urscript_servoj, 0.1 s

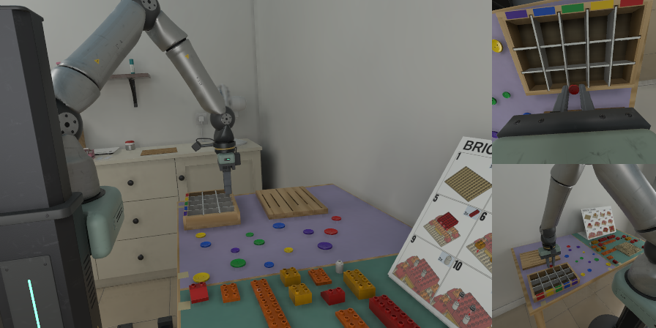R joints 42 40 -19 114 25 29 15, 288 -393 75, 0 0 -100, 100 -7 0, 20. Torso joints 539. Base. Camera -727 -252 369, 96 -19 -21, -21 -98 -6
servoj([0.7402, 0.7033, -0.3276, 1.9941, 0.4408, 0.5105, 0.2546])
rq_move(208)
set_torso([0.539])
set_base([0.000, 0.000, 0.0000])

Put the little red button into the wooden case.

servoj([0.6272, 0.6990, -0.3305, 2.0106, 0.4544, 0.5011, 0.3501])
rq_move(222)
